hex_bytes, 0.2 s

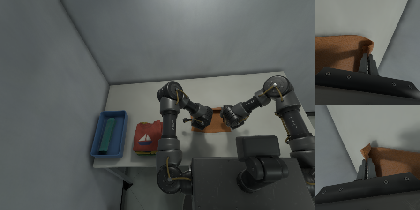R 298 1029 612, -4 63 78, -3 78 -63, 4. L 132 1029 618, 10 63 77, 3 -77 63, 4. Base. Camera 1074, -12 83 55, 99 14 0

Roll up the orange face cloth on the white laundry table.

7FC82C816800800800FC77FD7DF8187EC80B814FD5800800800
